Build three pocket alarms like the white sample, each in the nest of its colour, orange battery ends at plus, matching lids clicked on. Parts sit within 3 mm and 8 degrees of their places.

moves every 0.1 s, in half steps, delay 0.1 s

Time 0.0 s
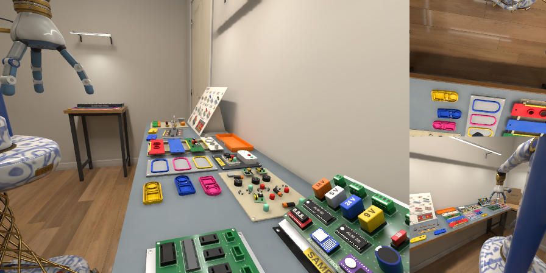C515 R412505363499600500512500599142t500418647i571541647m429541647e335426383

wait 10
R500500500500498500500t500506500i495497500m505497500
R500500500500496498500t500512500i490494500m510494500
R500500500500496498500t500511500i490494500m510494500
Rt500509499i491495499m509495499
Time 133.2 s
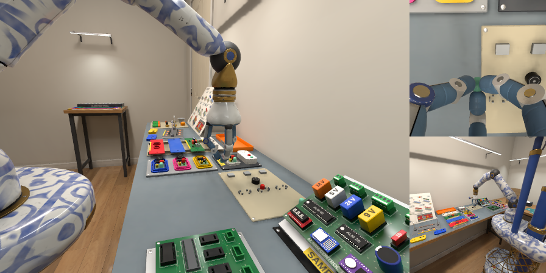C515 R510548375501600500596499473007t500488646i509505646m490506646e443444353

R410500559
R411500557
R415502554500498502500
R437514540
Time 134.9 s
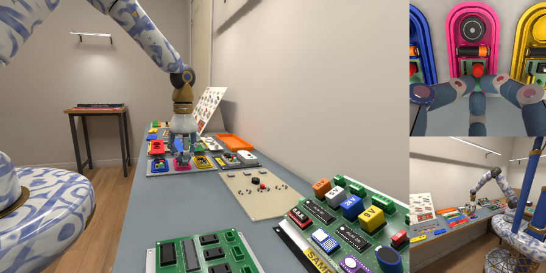C515 R486559391500600500597500474008t500487646i510505647m489506647e433443360

Rt500498500m498501500
Rt500498500
hold
R500496500
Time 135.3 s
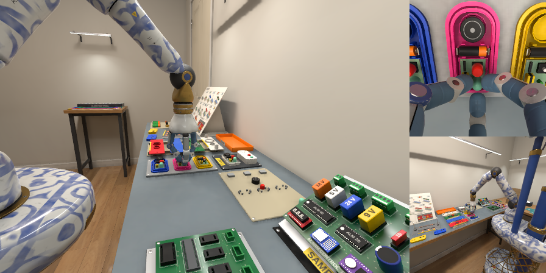C515 R486559391500600500597500474012t500485646i512506647m488507646e433443360

R502480498i502501500m499501500
R509466496502498500500t500498500i503502500m497502500
R536466485500488500500t500493500i507505500m493504500
R569476473500478500500
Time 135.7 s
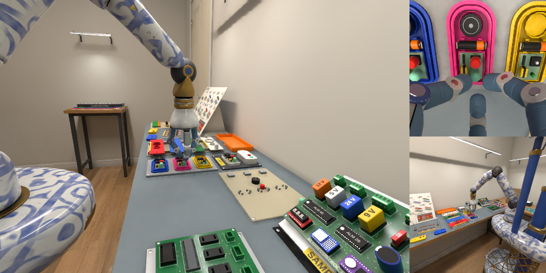C515 R490553390500600500598500478019t500483646i515508647m485509646e433442357

R589490465500472500500
R596496463500468500500
R596498463498464498500
R595500465500462498500
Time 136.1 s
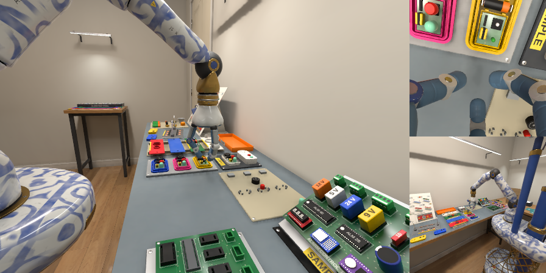C515 R510552382500600500600500501028t500478646i519511647m481511646e445447355

R596500463500462498500
R594500462500462498500
R591502464500466498500
R587504467498470500500
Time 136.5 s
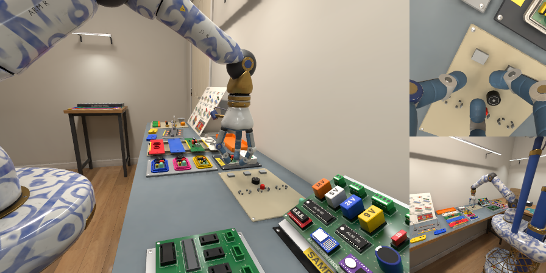C515 R530552374500600500596500529029t500478646i519511647m480511647e460456351

R562514476498478500500
R535524487500488498500
R513518495
R504506499500498498500
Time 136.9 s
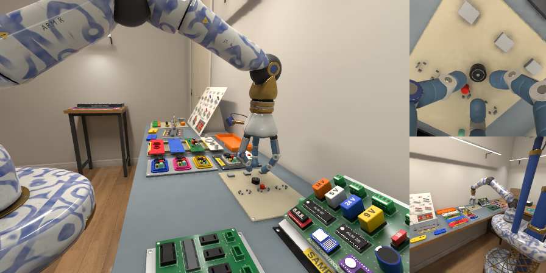C515 R539556371500600500592500539029t500478646i519511647m480511647e467463349

R500500500
hold
R500500500500498500500
R500514500500484500500
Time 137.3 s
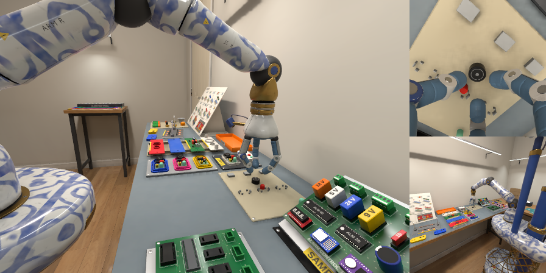C515 R539556371500600500591500541029t500478646i519511647m480511647e467463349

R498528500500470500500
R498534500500476500500
R500530500500488500500t500502501i497498500m502499500
R500518500t500504501i495497500m504498500
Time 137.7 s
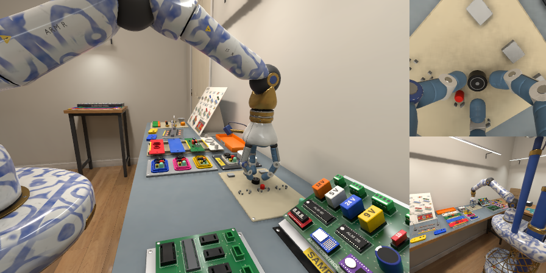C515 R539562371500600500584500554028t500478646i519511647m481511647e469465349

R500506500t500505500
Rt500506500i495497500m504498500
Rt500501500i497498500m504497500
Rt500503498i495497497m504497498
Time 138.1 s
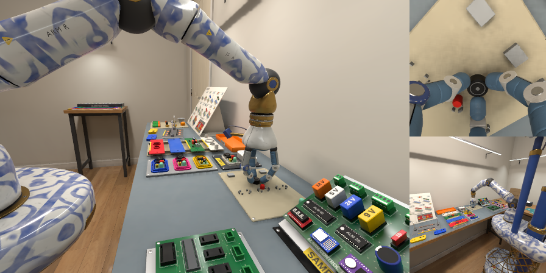C515 R539563371500600500584500555020t500482648i515509648m484510647e469465349

R500498498t500505497i493496496m506496497
R500480500i494497496
R495458503i495497497m505498497e485480503
R478442518500496500500e472468508
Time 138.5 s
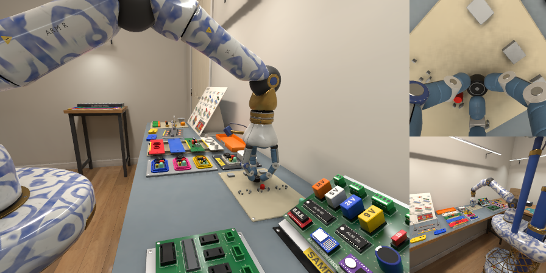C515 R539559371500600500584500555019t500483647i514509646m484509647e468463349

R462436537500494500500
R442454553500492500500
R429480567500490500500
R423494574500488500500
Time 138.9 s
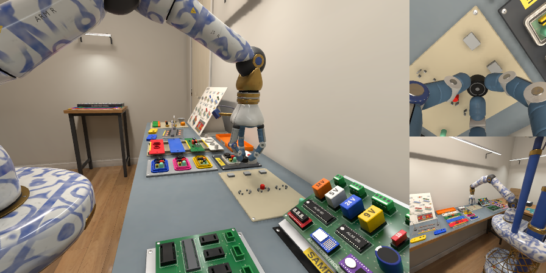C515 R528549382501600500580499560019t500483646i514509646m484509646e458455352

R423498574500488502500
R424500572500490502500
R423500574500490500500
R421500574500490500500
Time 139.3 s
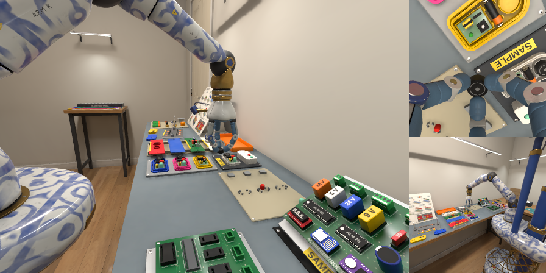C515 R511549398501600500575499566019t500483646i514509646m484509646e449451358

R427502569500490502500
R447512550500492502500
R470522528
R487516512
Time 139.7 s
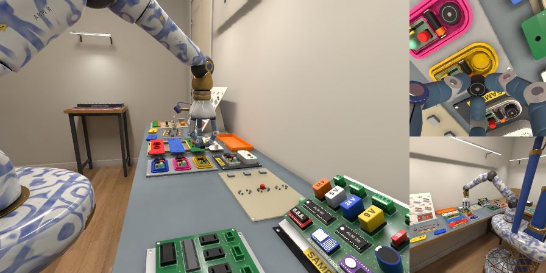C515 R499552409500600499571500570019t500483646i514509646m484509646e444451362

R495506503
hold
hold
hold
hold
